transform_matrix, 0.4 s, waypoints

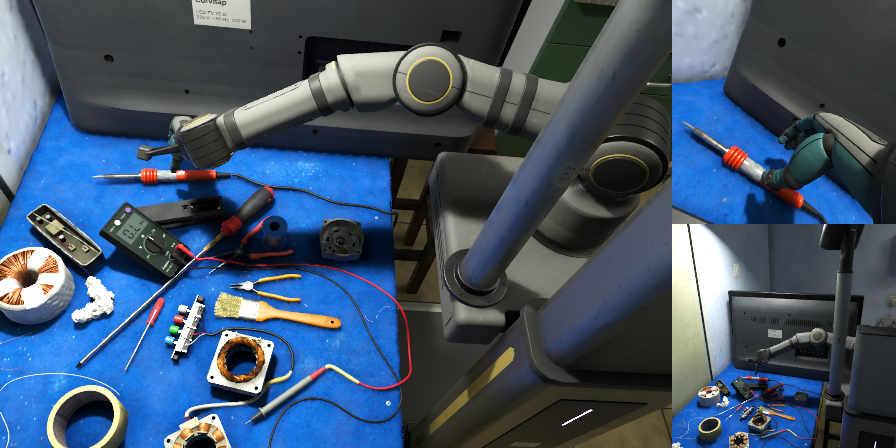R 206 632 68, 3 34 -94, 99 14 8, 42, tips 13 12 105, 17 67 106, 3 67 105. Camera -411 410 813, 55 -7 -83, 2 -99 10
matrix: -0.160 0.987 0.030 0.206 0.931 0.141 0.336 0.632 0.327 0.082 -0.941 0.068; gripper: 0.042; thumb: 0.013 0.012 0.105; index: 0.017 0.067 0.106; middle: 0.003 0.067 0.105

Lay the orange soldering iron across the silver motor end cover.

matrix: -0.160 0.987 0.029 0.202 0.931 0.141 0.336 0.631 0.327 0.081 -0.942 0.040; gripper: 0.036; thumb: 0.013 0.018 0.104; index: 0.017 0.063 0.105; middle: 0.003 0.065 0.105
